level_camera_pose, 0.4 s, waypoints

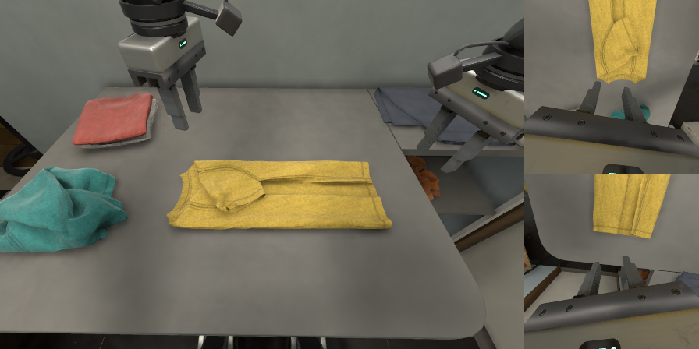R 277 241 242, 0 100 0, -33 0 94, 39. L -122 211 305, 0 100 0, -27 0 -96, 39. Base. Head 0 50. Camera 1174, 0 77 64, 100 0 0
R569560311500600500467500594039 L469553326500600500473500404039 B500500500 E500500

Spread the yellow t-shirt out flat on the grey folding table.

R569560310500600500467500594039 L470553326500600500473500404039 B500500487
